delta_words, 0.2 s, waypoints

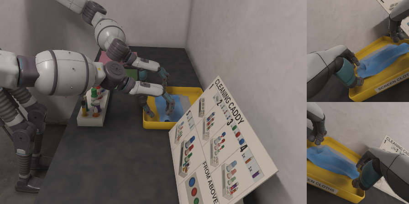R 56 548 787, 35 94 2, 94 -35 1, 48, tips 21 24 153, 30 92 154, 6 92 154. L 46 547 989, 35 94 0, -94 35 -3, 47, tips 21 -24 153, 29 -92 155, 6 -92 154. Base. Camera 611, 3 54 84, 100 -6 0

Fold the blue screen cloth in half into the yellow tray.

R up 24 tipaway 0t500500500i500501500m500501500 L up 23 tipaway 0 open 1t500501501i500500500m500499500 B500500500
